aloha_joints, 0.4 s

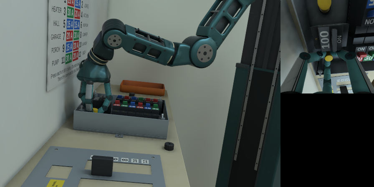R joints 20 23 81 -29 -81 -127, 506 -200 43, 0 6 -100, -28 96 5, 13, tips 0 -12 150, 15 9 151, -14 8 152. Torso joints 762. Base. Camera 901 513 300, -61 -76 -23, -79 60 10
[0.343, 0.406, 1.417, -0.507, -1.416, -2.211, 0.09, 0.000, -0.012, 0.150, 0.015, 0.009, 0.151, -0.014, 0.008, 0.152, 0.762, 0.000, 0.000, 0.000]

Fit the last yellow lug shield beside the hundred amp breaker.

[0.341, 0.406, 1.422, -0.508, -1.420, -2.212, 0.15, 0.000, 0.013, 0.133, -0.019, -0.011, 0.123, 0.021, -0.012, 0.123, 0.763, 0.000, 0.000, 0.000]
